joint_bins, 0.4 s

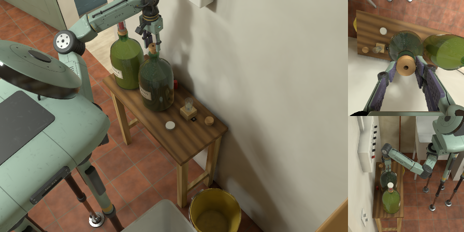R joints -61 112 67 91 -114 -111 -39, 691 93 382, 0 0 -100, 0 100 0, 42. Torso joints 601. Base. Camera -79 -656 1365, 44 37 -82, 62 -78 -1

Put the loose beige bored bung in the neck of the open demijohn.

125 121 132 138 133 134 125 69 128 128 128 128
